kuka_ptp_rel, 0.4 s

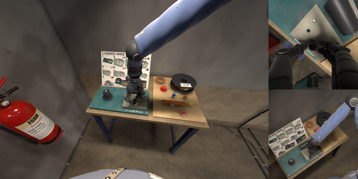R joints 125 6 -126 122 -47 15 -114, 568 71 76, 0 -1 -100, 70 -71 0, 34, tips 0 -29 177, 15 28 178, -15 27 178. Torso joints 605. Camera 136 10 613, 70 11 -71, 15 -99 0

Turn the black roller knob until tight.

PTP_REL {A1 2.74, A2 -1.86, A3 -3.06, A4 0.31, A5 4.44, A6 0.72, A7 -38.65}
GRIP(27.2)
SET_thumb({thumb_x 0.0, thumb_y 5.3, thumb_z 0.3})
SET_index({index_x 0.0, index_y -5.4, index_z 0.1})
SET_middle({middle_x 0.0, middle_y -5.1, middle_z 0.1})
SET_torso({t1 -1.1})
